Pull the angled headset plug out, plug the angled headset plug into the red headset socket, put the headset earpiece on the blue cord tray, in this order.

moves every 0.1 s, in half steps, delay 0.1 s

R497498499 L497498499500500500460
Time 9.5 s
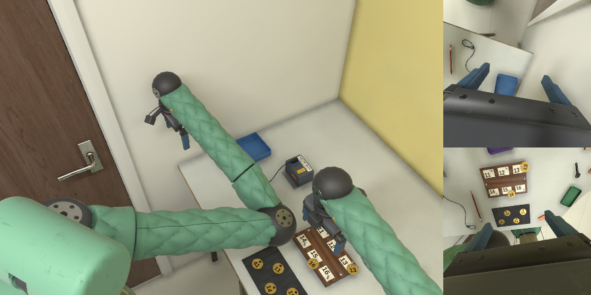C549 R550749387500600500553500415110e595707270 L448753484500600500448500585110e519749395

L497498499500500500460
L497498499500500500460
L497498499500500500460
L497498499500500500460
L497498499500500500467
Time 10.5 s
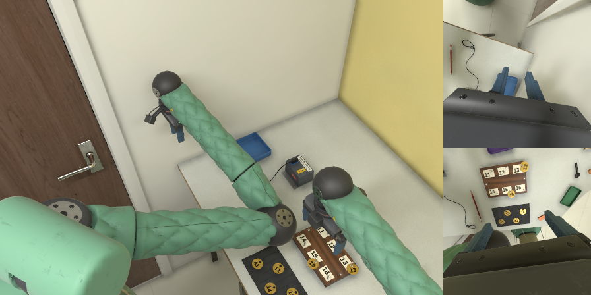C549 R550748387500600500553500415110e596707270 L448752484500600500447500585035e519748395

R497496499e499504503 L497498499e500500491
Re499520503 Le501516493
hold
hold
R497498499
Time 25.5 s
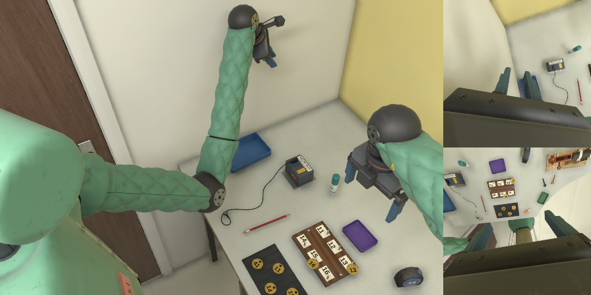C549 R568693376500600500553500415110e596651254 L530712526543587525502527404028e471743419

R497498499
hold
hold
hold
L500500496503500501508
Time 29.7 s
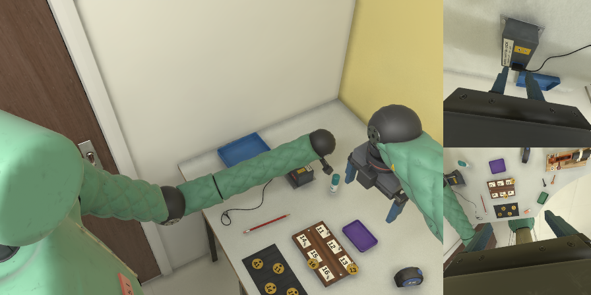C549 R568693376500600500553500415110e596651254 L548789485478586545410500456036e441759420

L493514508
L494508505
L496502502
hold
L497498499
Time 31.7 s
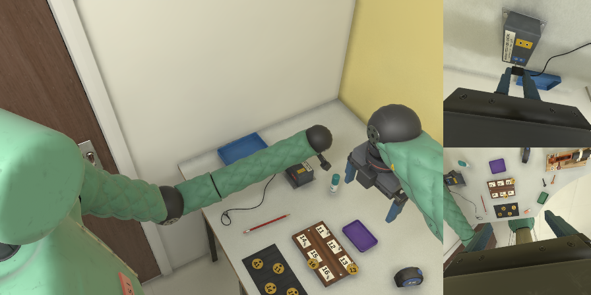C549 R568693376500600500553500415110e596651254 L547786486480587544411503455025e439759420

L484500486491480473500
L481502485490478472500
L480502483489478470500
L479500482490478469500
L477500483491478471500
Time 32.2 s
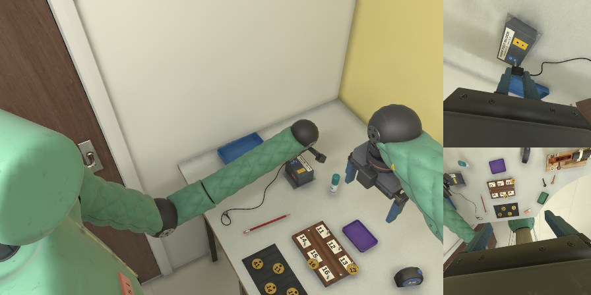C549 R568693377500600500553500415110e596651254 L543786483494594534423517439025e435765412

L480500483490476469500
L482500487490476469500
L483502484489478470500
L484500486490478472500e490514455
L484502486490478469500
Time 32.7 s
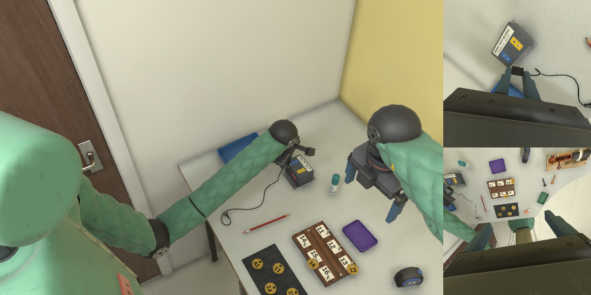C549 R568693376500600500553500415110e596651254 L539786479514596526443529423025e429771398

L485504488490476469500
L486504487490476469500
L489504488490476469500
L490506489490478469500
L492508489489478470500
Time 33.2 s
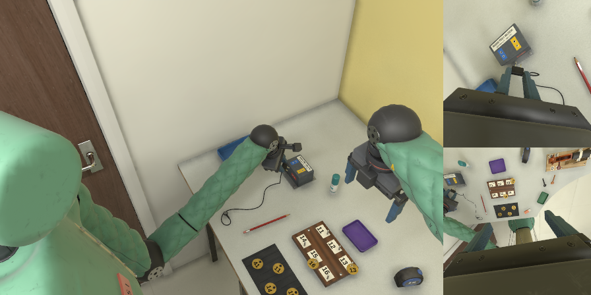C549 R568693376500600500553500415110e596651254 L535787476534591523469534411025e426775383

L493510490489478470500
L495512491490478469500
L495512494490478469500e504502451
L497512495490476469500e504500452
L497516495490476469500e488502468
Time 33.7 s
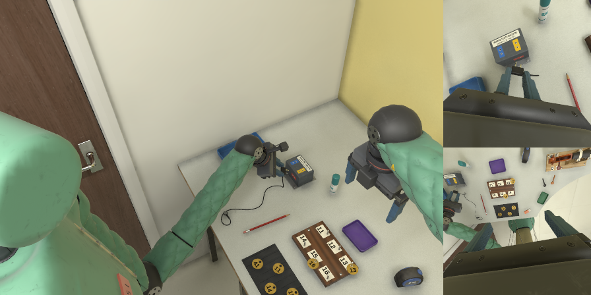C549 R568693376500600500553500415110e596651254 L534790473553582523495530405025e425776367

L500516496490476469500e476504481
L499518498490478469500e481504481
L504518498490478469500e475504486
L503520496490478469500e476504488
L500518500490478469500e475504491
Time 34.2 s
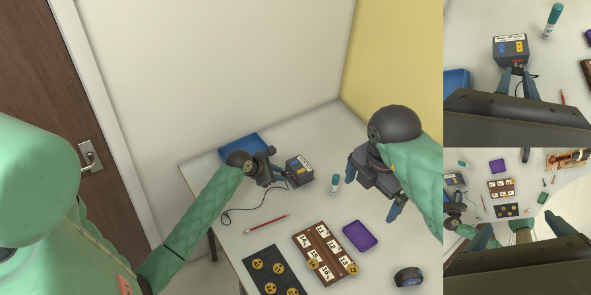C549 R568693376500600500553500415110e596651254 L535795472568567529522518404025e419777359

L501518497489478470500e478504489
L502518499491480473500e485500490
L504516500493484479500e491500496
L508518503496488484500e500500504
L510520506
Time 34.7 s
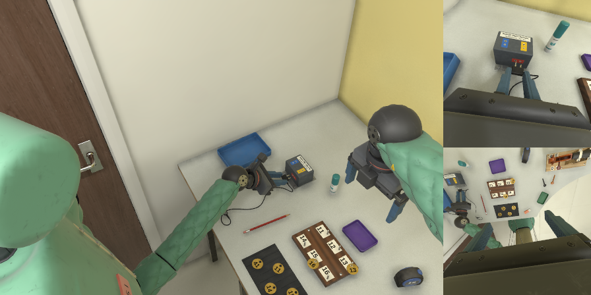C549 R568693376500600500553500415110e596651254 L536800472577553537542503409025e412778355

L507510505498498496500
hold
hold
L497498499
hold
hold
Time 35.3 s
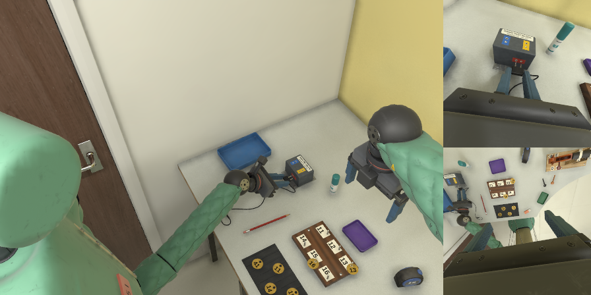C549 R568693376500600500553500415110e596651254 L538803472578550538544500410025e412778355

L498498501
hold
hold
L498498501
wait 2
L498498501
L502498504
L505498506
L505498506
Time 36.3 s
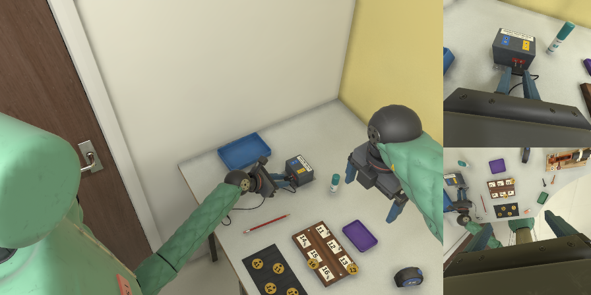C549 R568693376500600500553500415110e596651254 L539803473578550538544500410025e413778356

L505498506
L507498505
hold
L504498503
hold
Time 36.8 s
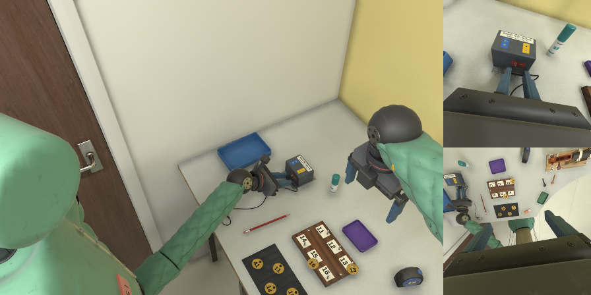C549 R568693376500600500553500415110e596651254 L540803474578550538544500410025e415778357

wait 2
L502498504
L507498505
L508498507
L508498507
L507498505
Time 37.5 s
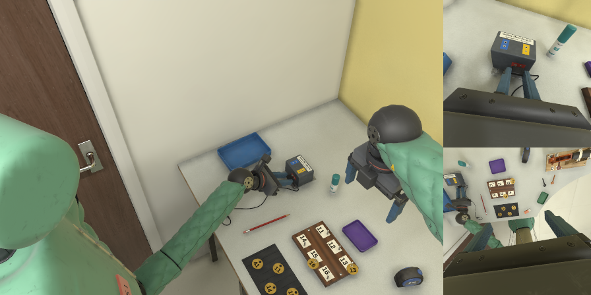C549 R568693376500600500553500415110e596651254 L541803474578551538544500410025e416778357

L508498507
L510498506
L510498506
L511498508
hold
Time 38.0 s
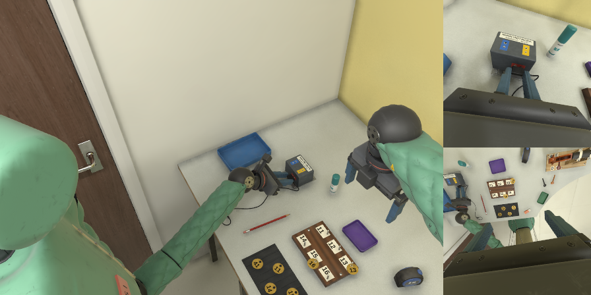C549 R568693376500600500553500415110e596651255 L542803474577551538544500410025e417778358

hold
hold
hold
L498498501502500499511
hold
L497498499
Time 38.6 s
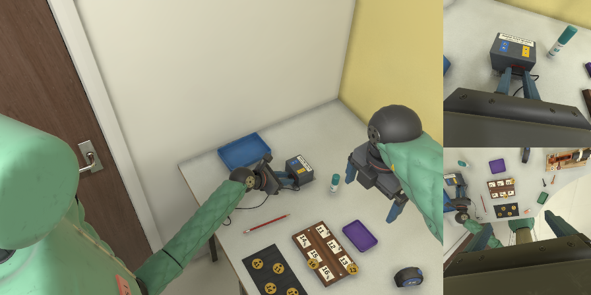C549 R568693376500600500552500415110e596651255 L542803475577551538544500410025e417778358

L495498498
hold
hold
hold
hold
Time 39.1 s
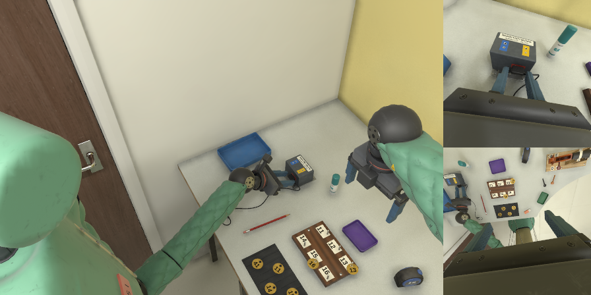C549 R568693376500600500553500415110e596651254 L542803474578550538544500410036e416778358

L477486490
L456474480501502502500
L439472469501508511500
L438478467503516519500e447506510
L440490468504522525500
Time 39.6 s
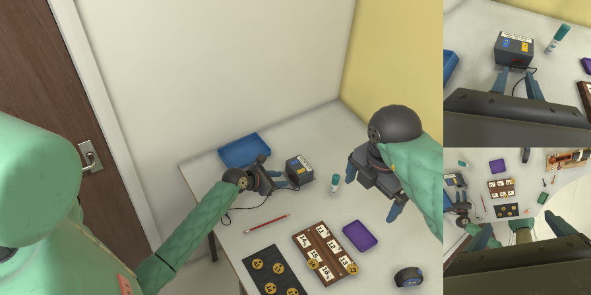C549 R568693376500600500553500415110e596651254 L535800471577552537542502409036e411778354

L445500472504524529500
L449502475504526529500
L450502474504526529500
L449502475505526531500e451500553
L449502472505526531500
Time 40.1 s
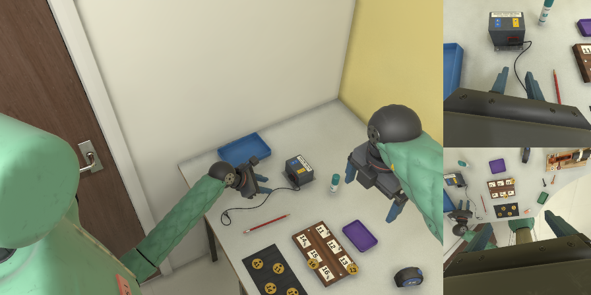C549 R568693376500600500553500415110e596651255 L521799463568569524520514403036e396779360

L446500474505526531500
L448500473504526529500
L446500474504526529500
L447500476504526529500e462492556
L447500476505526531500e464490560
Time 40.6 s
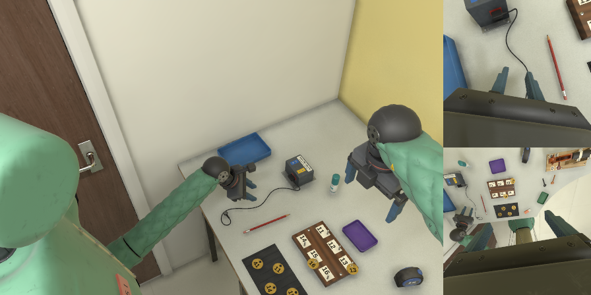C549 R568693376500600500553500415110e596651254 L508800456552584515494521402036e383778371

L447500476505526531500e467490558
L448500473505526531500e472490553
L447498476502526530500e473488552
L447498476504524529500e477486551
L450498479504524529500e478486548
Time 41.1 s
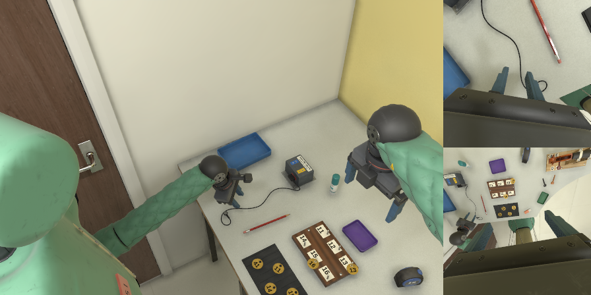C549 R568693377500600500553500415110e596651254 L495800450530595509466520408036e371775383

L456498480504520525500e483490545
L465496485501516520500e492492536
L474498489501512515500
L485496492501508511500
L488496495501504506500
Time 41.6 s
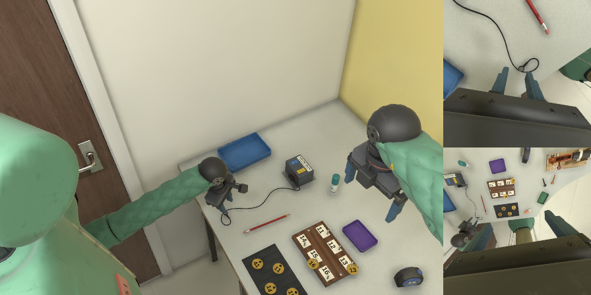C549 R568693377500600500553500415110e596651254 L485800446512599509448514416036e365772391

L490498494500504504500
L491498496
L496498497501502502500
hold
hold
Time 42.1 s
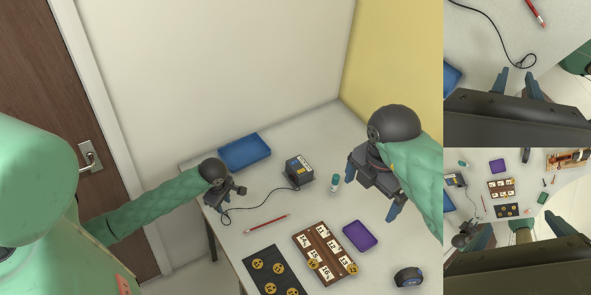C549 R568693377500600500553500415110e596651254 L483800445509599509445512417036e364772393

L498516501494500505492
L498532501488500511500
L500540500486500512500
L499538498489500508500
L499532498494500505500
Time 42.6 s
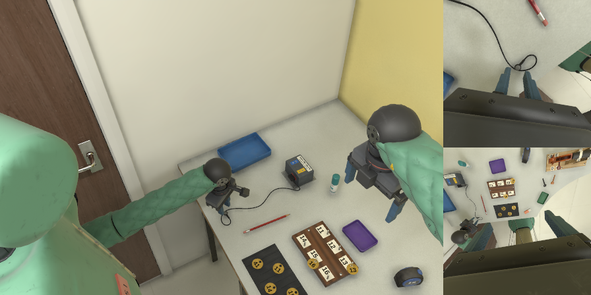C549 R568693377500600500553500415110e596652254 L483806445503600503444504417028e368773394

L497520499e510500511
L497510499
hold
hold
hold
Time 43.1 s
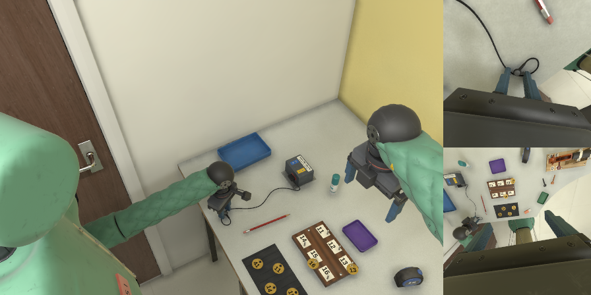C549 R568693377500600500553500415110e596651254 L483811445500600500444500417028e368773394

hold
hold
L499496498500500500472
hold
hold
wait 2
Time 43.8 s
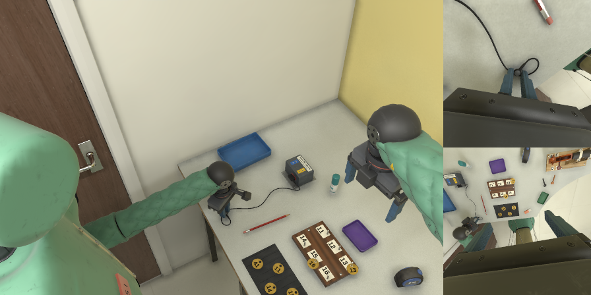C549 R568693377500600500553500415110e596652254 L483811445500600500444500417015e368773394

hold
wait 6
L499472498504500495500
L501446502511500492500
L503428514514496488500
L510430531514492488500e511498517
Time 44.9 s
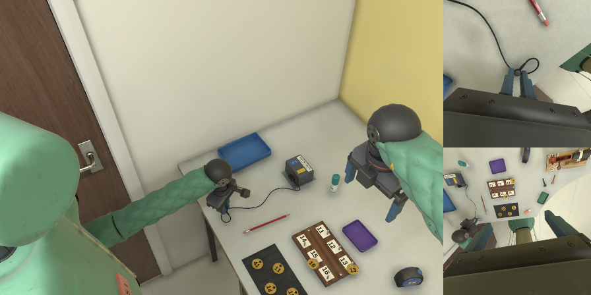C549 R568693377500600500553500415110e596651254 L484804445504600505445506417014e367772394

L519448558509486491500e535500527
L528470584505480493500e557502536
L533488598500476496500e571504537
L532494600500474496500e575502540
L532494600500474496500e576498541
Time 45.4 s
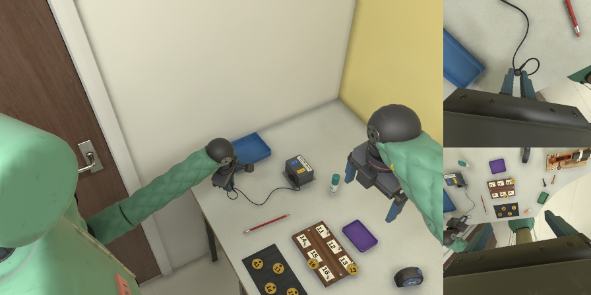C549 R568693377500600500553500415110e596652255 L490795464509599511459513410014e375772400

L531494599500474496500e574494542
L531494597500474496500e577490543
L531494599500474496500e579488547
L531498599498476496500e580484549
L530502595499476498500e578482549
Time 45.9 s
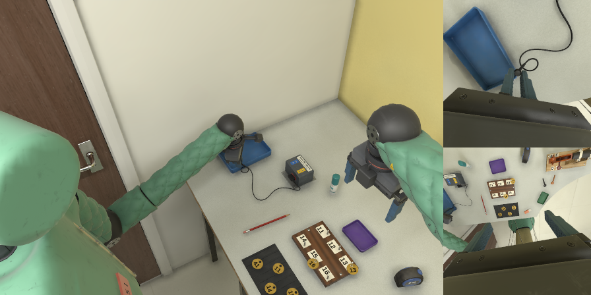C549 R568693377500600500553500415110e596651254 L499795490510599511481513403014e392771409

L528514583497478499500e572480546
L523522569496482502500
L516522552495486503500
L510518536496490502500
L504508516498496501500
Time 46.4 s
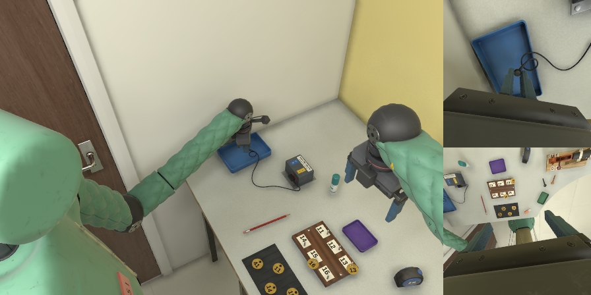C549 R568693377500600500553500415110e596651254 L505800509507599508498508400014e407767419

hold
hold
hold
hold
hold
L498518501
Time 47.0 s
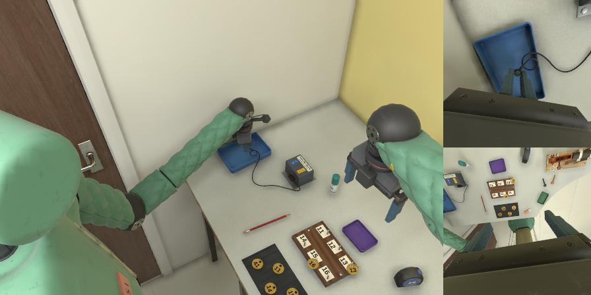C549 R568693377500600500552500415110e596651254 L505801510507599508498508400014e409766420

L496536500
L488538502
L482528505
L480516508
L481508508
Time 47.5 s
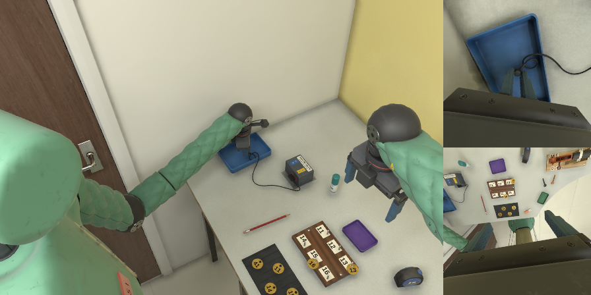C549 R568693377500600500553500415110e596651254 L503808511507599508498508400014e408767419

L487502505
hold
hold
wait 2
L499496498500498500514
hold
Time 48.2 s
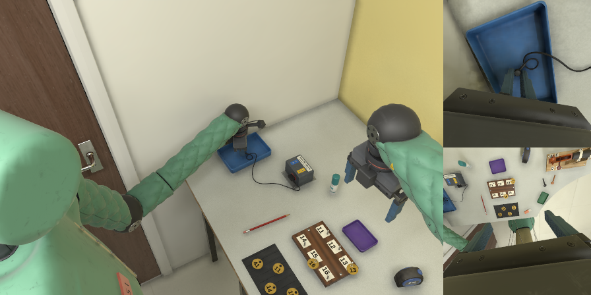C549 R568693377500600500553500415110e596651254 L501810512507599508498508400014e407767419

L498496496500500500500
hold
hold
hold
hold
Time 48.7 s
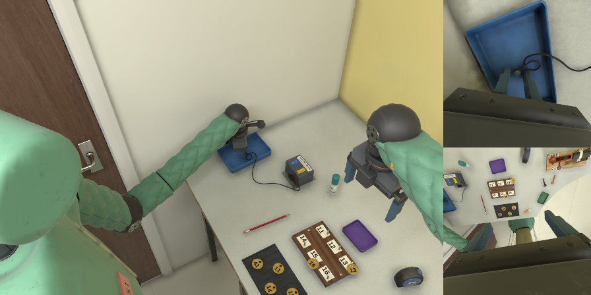C549 R568693377500600500553500415110e596651254 L501810512507599508499508400028e407767419

hold
hold
L501496497
hold
hold
